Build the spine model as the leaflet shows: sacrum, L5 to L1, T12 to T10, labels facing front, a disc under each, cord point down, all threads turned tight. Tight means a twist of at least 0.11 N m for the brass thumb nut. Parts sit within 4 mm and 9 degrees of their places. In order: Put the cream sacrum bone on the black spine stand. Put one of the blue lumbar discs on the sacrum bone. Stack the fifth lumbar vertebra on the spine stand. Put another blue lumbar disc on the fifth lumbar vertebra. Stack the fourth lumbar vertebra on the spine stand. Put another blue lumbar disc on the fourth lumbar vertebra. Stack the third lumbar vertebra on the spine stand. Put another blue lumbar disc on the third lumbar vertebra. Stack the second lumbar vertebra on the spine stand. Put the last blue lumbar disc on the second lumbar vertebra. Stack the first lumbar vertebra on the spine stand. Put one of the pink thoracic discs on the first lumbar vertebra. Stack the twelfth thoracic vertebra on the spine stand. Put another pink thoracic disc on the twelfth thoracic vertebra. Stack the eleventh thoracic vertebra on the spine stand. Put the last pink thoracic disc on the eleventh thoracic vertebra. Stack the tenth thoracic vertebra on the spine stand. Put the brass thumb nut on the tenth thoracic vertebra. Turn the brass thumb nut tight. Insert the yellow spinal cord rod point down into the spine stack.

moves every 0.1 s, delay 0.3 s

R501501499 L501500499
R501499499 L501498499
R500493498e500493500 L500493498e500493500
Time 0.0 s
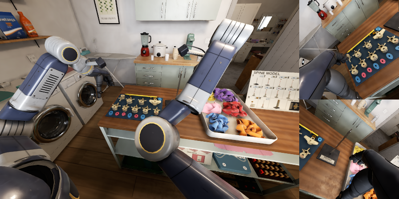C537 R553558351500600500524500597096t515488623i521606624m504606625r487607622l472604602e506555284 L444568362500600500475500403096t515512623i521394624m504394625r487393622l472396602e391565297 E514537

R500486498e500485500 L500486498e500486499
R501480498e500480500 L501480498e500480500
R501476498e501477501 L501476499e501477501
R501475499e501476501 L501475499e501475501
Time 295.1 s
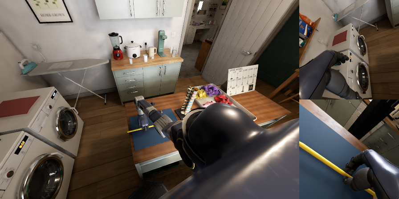C545 R493686356501600500527499404006t516536624i523557625m507557625r490542556l478542551e520618320 L360565263500600500564500423096t515512623i521394624m504394625r487393622l472396602e381563182 E460545

Rt500499500i500501500m500501500
Rt500497500i500502500m500502500
Rt500496500i500504500m500504500
Rt500494500i500506500m500506500r500500501l500500501
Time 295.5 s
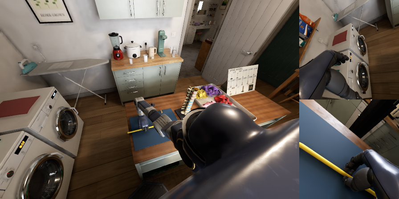C545 R493688356501600500527500404008t516535624i524558626m507558626r490542556l478542551e519618321 L360565263500600500564500423096t515512623i521394624m504394625r487393622l472396602e381563182 E460545

Rt500491500i500508500m500509500r500500502l501498503
Rt499491500i500508500m500508500r500498506l501497504
Rt499492500i500506500m500506500r500499504l500499504
Ri500504500m500504500l500500503
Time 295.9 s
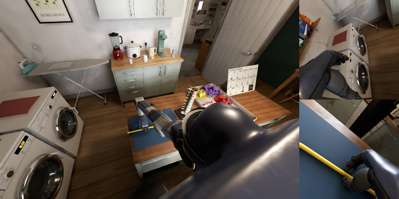C545 R493688356501600500527500404018t516531624i524564625m507564625r490542557l478541552e519618320 L360565263500600500564500423096t515512623i521394624m504394625r487393622l472396602e381563182 E460545

Rt500499500i500502500m500502500r500500505l501500505
Rt500507500i500498500m500497500r500499504l501499503
Rt501512498i499495499m500494499r501500500l501500499
Rt501513498i499494499m499493499r500500497
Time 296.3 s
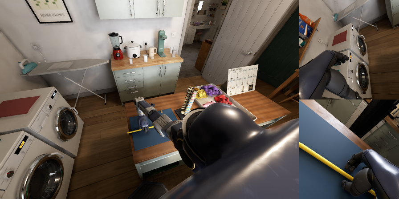C545 R493688356501600500527500404030t515525624i524569625m507570625r490541562l478540557e519618320 L360565263500600500564500423096t515512623i521394624m504394625r487393622l472396602e381563182 E460545

Ri500495499
Rt499493502i501501501m500502501r499500500
Ri501503501r500500502l500500502
R501500499i501504502r500501503
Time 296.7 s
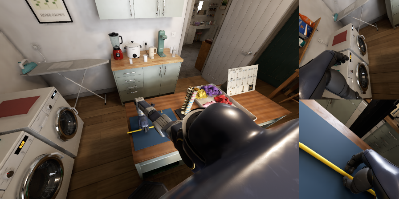C545 R493688356501600500527500404012t516537622i523564624m506563624r490540562l479540556e519618320 L360565263500600500564500423096t515512623i521394624m504394625r487393622l472396602e381563182 E460545

R501495499t500494501r500500502
R501488500t500495501r500500502l500500502
R501482500t500498500i500499499
R501481499500502500500t500501500
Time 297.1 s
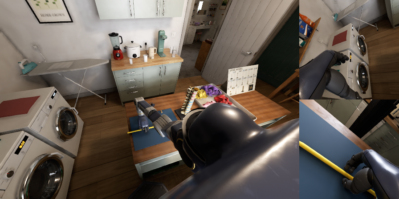C545 R493688356501600500527500404022t515529624i524567626m506566625r490541564l479540558e519618320 L360565263500600500564500423096t515512623i521394624m504394625r487393622l472396602e381563182 E460545

R501488499500519500500l500499500
R500496500500539500500t500501500
R500500500500549500500
R501501500500550500500
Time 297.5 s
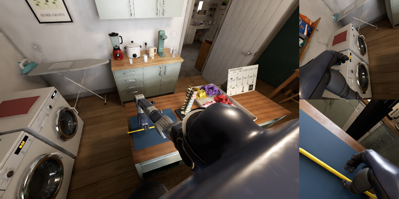C545 R493680356501600500523500403024t515527625i524566625m506566625r490541566l478540560e521619319 L360565263500600500564500423096t515512623i521394624m504394625r487393622l472396602e381563182 E460545

R502501499500550500500
R501501499500550500500
R501501499500550500500
R501501499500551500500
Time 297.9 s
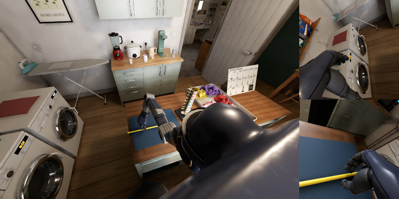C545 R493680356501600500445500417024t515527625i524566625m506566625r490540566l478539559e526626310 L360565263500600500564500423096t515512623i521394624m504394625r487393622l472396602e381563182 E460545

R501500499501551500500
R501500499501550500500
R500501499500550500500
R500502499500550500500
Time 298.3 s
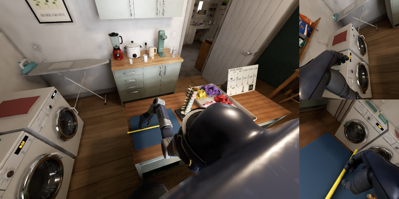C545 R493680356501600500402500479024t515527625i524566625m506566625r490540566l478539559e529634291 L359565263500600500564500423096t515512623i521394624m504394625r487393622l472396602e381563182 E460545

R501501499500549500500
R501501499501547500500
R499500499501531500500
R499500499501512501500
